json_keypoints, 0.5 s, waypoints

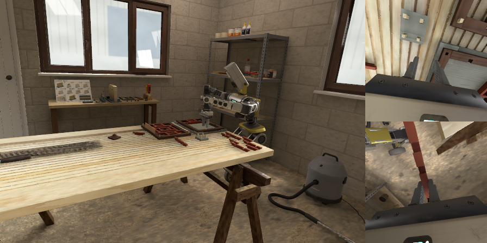R 261 -320 861, 0 0 -100, 100 0 0, 13. L 504 285 839, 0 -1 -100, 26 -97 1, 38. Base. Camera 1185 1880 1312, -29 -92 -25, -96 28 6
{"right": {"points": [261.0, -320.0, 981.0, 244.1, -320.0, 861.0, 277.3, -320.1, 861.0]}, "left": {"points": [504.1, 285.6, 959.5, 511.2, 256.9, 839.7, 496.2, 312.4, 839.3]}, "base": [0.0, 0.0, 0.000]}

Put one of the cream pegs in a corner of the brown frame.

{"right": {"points": [261.1, -319.7, 981.1, 250.8, -319.9, 861.1, 271.2, -319.7, 861.1]}, "left": {"points": [547.5, 328.1, 943.5, 555.4, 300.3, 823.5, 539.9, 355.7, 823.5]}}
